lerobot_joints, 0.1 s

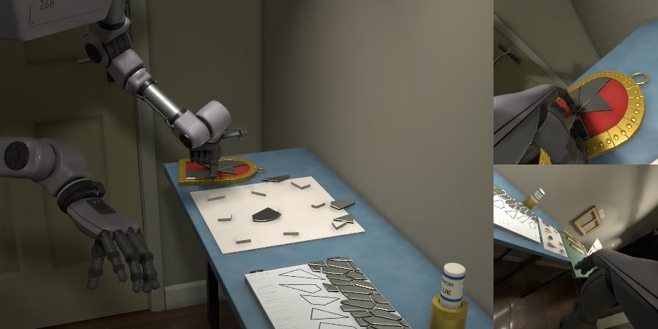R joints -34 8 132 159 48 -168, 331 -243 971, 25 -33 -91, 96 -1 27, 96, tips 15 -12 123, 26 105 124, 5 106 125, -16 106 122, -40 102 103. L joints -39 24 95 -4 -85 142, 65 508 813, -2 0 -100, 65 -76 -1, 27, tips 14 -18 109, 24 -76 110, 5 -45 63, -12 -43 56, -28 -40 51. Torso joints 702. Base. Camera 906 -954 1539, -41 83 -38, 90 45 -1
{"right_j1.pos": -34.5, "right_j2.pos": 8.5, "right_j3.pos": 131.8, "right_j4.pos": 158.9, "right_j5.pos": 47.5, "right_j6.pos": -167.9, "right_grip.pos": 100, "right_thumb_x.pos": 15.0, "right_thumb_y.pos": -12.1, "right_thumb_z.pos": 123.1, "right_index_x.pos": 25.9, "right_index_y.pos": 105.4, "right_index_z.pos": 124.4, "right_middle_x.pos": 5.0, "right_middle_y.pos": 106.3, "right_middle_z.pos": 125.3, "right_ring_x.pos": -16.1, "right_ring_y.pos": 106.2, "right_ring_z.pos": 121.7, "right_little_x.pos": -39.7, "right_little_y.pos": 102.0, "right_little_z.pos": 103.2, "left_j1.pos": -38.7, "left_j2.pos": 23.9, "left_j3.pos": 95.0, "left_j4.pos": -3.9, "left_j5.pos": -84.9, "left_j6.pos": 142.0, "left_grip.pos": 28, "left_thumb_x.pos": 14.5, "left_thumb_y.pos": -18.0, "left_thumb_z.pos": 109.1, "left_index_x.pos": 23.5, "left_index_y.pos": -75.7, "left_index_z.pos": 110.1, "left_middle_x.pos": 5.0, "left_middle_y.pos": -44.8, "left_middle_z.pos": 63.0, "left_ring_x.pos": -11.8, "left_ring_y.pos": -43.2, "left_ring_z.pos": 56.5, "left_little_x.pos": -27.7, "left_little_y.pos": -39.8, "left_little_z.pos": 51.4, "t1.pos": 701.9, "forward.pos": 0.0, "left.pos": 0.0, "turn_left.pos": 0.0}

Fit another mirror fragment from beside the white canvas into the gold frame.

{"right_j1.pos": -34.5, "right_j2.pos": 8.4, "right_j3.pos": 131.8, "right_j4.pos": 158.8, "right_j5.pos": 47.5, "right_j6.pos": -168.0, "right_grip.pos": 100, "right_thumb_x.pos": 15.0, "right_thumb_y.pos": -12.0, "right_thumb_z.pos": 123.1, "right_index_x.pos": 25.9, "right_index_y.pos": 105.4, "right_index_z.pos": 124.4, "right_middle_x.pos": 5.0, "right_middle_y.pos": 106.3, "right_middle_z.pos": 125.3, "right_ring_x.pos": -16.1, "right_ring_y.pos": 106.2, "right_ring_z.pos": 121.8, "right_little_x.pos": -39.7, "right_little_y.pos": 102.0, "right_little_z.pos": 103.2, "left_j1.pos": -39.5, "left_j2.pos": 24.8, "left_j3.pos": 97.0, "left_j4.pos": -3.1, "left_j5.pos": -86.1, "left_j6.pos": 142.4, "left_grip.pos": 31, "left_thumb_x.pos": 14.5, "left_thumb_y.pos": -15.0, "left_thumb_z.pos": 109.1, "left_index_x.pos": 23.5, "left_index_y.pos": -76.9, "left_index_z.pos": 109.9, "left_middle_x.pos": 5.0, "left_middle_y.pos": -43.8, "left_middle_z.pos": 66.0, "left_ring_x.pos": -11.8, "left_ring_y.pos": -42.2, "left_ring_z.pos": 58.5, "left_little_x.pos": -27.7, "left_little_y.pos": -38.8, "left_little_z.pos": 53.4, "t1.pos": 701.9, "forward.pos": 0.1, "left.pos": 0.0, "turn_left.pos": 0.0}
